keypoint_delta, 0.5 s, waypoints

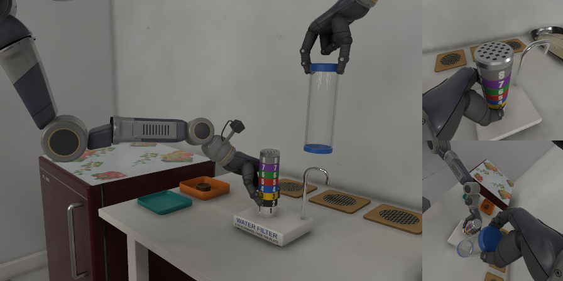R 233 -11 730, -1 100 0, -67 0 74, 52, tips 16 13 124, 24 79 125, 7 80 126, -10 43 56, -22 42 51. L 141 308 827, 39 83 -39, -73 2 -68, 43, tips 15 -18 124, 24 -76 126, 6 -76 125, -10 -43 56, -22 -41 51. Base. Camera 388, 0 19 98, 100 -1 0

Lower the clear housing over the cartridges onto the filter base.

R500499500490501511510501489t504539489i498480496m500480495r500500500l500500500 L500502499476500479522499521t500516500i500485500m500485500r500501505l500501504 B500500500
